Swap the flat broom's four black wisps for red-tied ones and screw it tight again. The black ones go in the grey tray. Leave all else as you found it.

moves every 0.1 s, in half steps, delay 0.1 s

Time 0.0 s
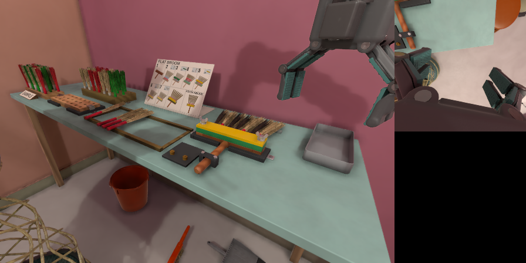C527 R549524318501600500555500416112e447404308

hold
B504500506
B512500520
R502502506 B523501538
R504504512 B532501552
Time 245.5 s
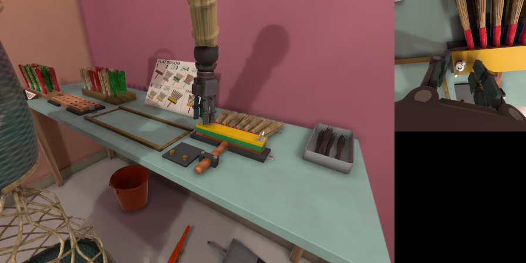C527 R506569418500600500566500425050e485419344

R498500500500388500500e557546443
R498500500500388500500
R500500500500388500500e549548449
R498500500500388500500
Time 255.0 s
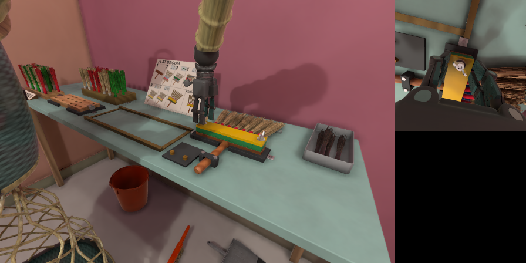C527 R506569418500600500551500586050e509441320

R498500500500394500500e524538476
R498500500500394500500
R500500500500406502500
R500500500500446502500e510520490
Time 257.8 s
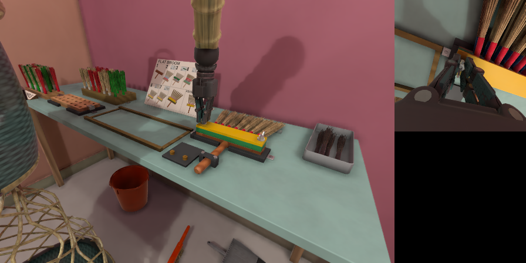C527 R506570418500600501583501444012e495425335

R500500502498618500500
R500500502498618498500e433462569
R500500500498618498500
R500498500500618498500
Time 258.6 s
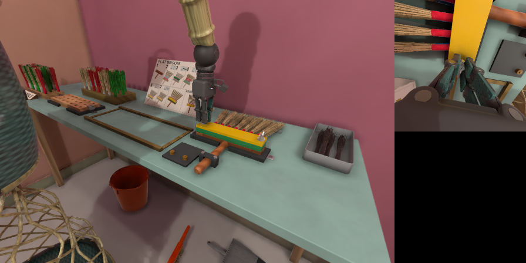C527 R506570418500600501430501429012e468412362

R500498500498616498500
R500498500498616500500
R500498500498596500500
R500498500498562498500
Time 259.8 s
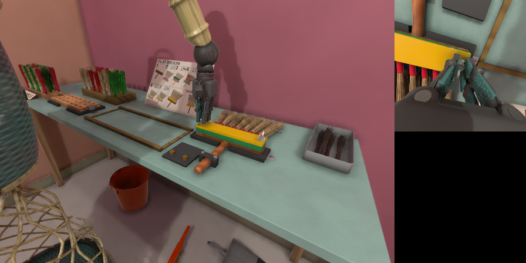C527 R506570418500600501418500558012e446413385

R500498500500514500500
R500500500500496500500
hold
hold
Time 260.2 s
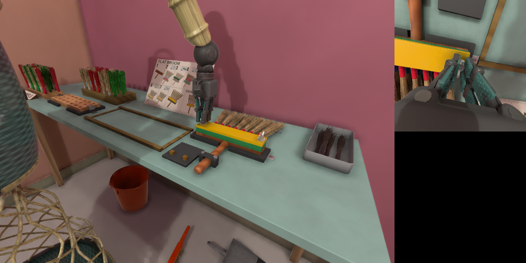C527 R506570418500600501421500561012e445414386

hold
hold
R500500500500498500538
hold
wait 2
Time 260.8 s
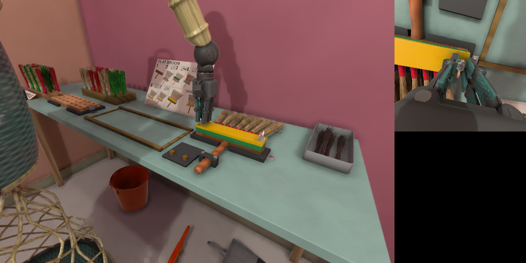C527 R506570418500600500420500561028e445414386

hold
hold
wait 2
R498484500
R498466498
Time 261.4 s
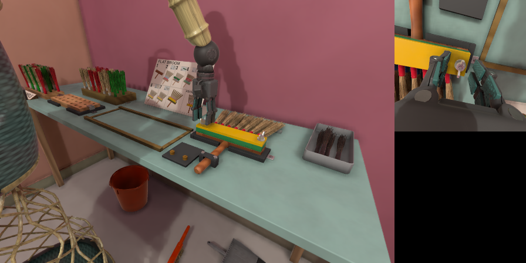C527 R506570418500600500420500560050e445414386

R492444488
R484428474500500498540
R473424456
R463428443e445444441
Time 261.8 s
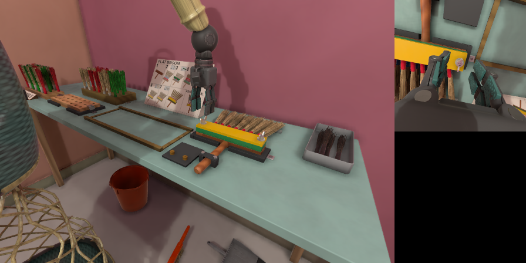C527 R504557414501600501420501560060e438407381

R459434437e447448437
R463440439e447454443
R471456454e457468459
R480472472498500502500e472482474
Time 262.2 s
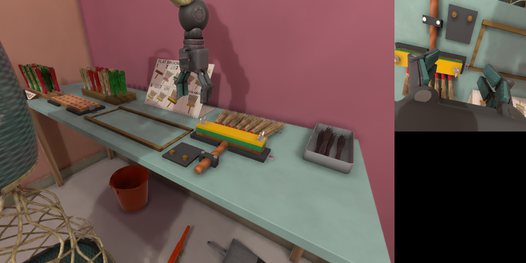C527 R496543401502600501420501560090e425395368

R490488486
hold
hold
hold
hold
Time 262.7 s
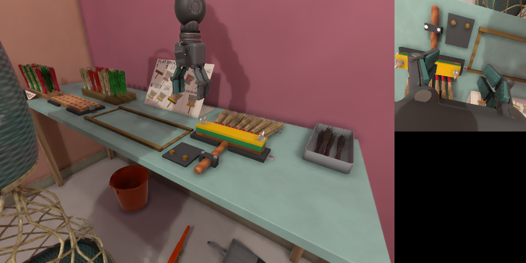C527 R494541398501600501420500560090e422393365

hold
hold
hold
hold
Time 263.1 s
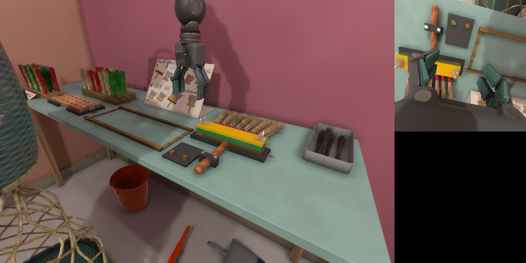C527 R494541398501600500420500560090e422393365

hold
hold
hold
hold
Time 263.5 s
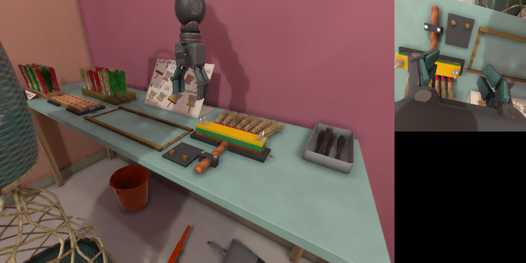C527 R494541398501600500420500560090e422393365

done
